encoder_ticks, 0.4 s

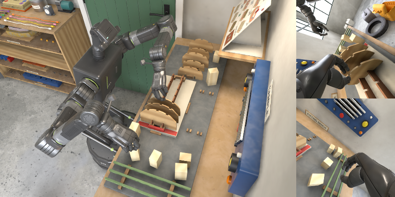R joints 146 78 -92 99 -88 93 -160, 455 -441 240, 3 0 -100, 100 0 3, 16, tips 15 32 124, 24 62 125, 7 62 125, -10 40 66, -21 39 60. L joints 125 21 -88 103 97 -53 -12, 472 -90 160, 42 -5 -91, 4 100 -4, 14, tips 15 -33 124, 23 -61 125, 6 -61 125, -10 -42 57, -22 -42 53. Torso joints 160. Base. Camera 755 -819 1071, -30 58 -76, 92 37 -8
3706,2940,1006,3172,1042,3111,231,16,15,32,124,24,62,125,7,62,125,-10,40,66,-21,39,60,3474,2287,1049,3218,3150,1448,1915,14,15,-33,124,23,-61,125,6,-61,125,-10,-42,57,-22,-42,53,160,0,0,2048

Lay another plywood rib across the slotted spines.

3704,2940,1005,3173,1041,3108,231,15,15,32,124,24,62,125,7,62,125,-10,41,65,-21,39,59,3470,2420,1082,3250,3225,1394,1805,18,15,-31,124,23,-62,125,6,-64,125,-10,-41,66,-21,-39,58,161,0,0,2048
